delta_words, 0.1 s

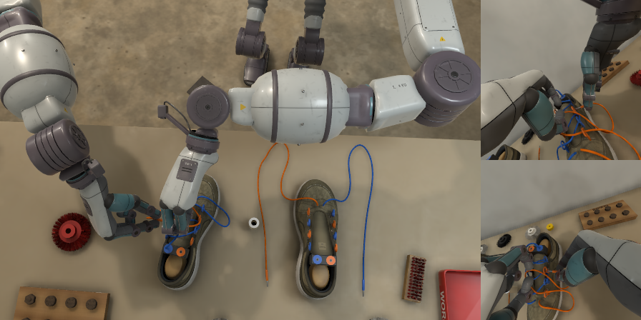R -204 924 128, 73 68 2, -33 38 -87, 0, tips 21 47 153, 25 67 155, 9 56 79. L -133 896 120, -6 87 -49, 27 48 83, 3, tips 24 -41 133, 26 -75 136, 9 -54 93. Base. Camera 1023, -1 96 27, 100 1 0

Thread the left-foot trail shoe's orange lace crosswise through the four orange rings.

R left 1 up 2 tipaway 0t502515495i503484494m500500500 L right 1 up 1 tipaway 0 close 1t500501500i500499500m500500500 B500500500
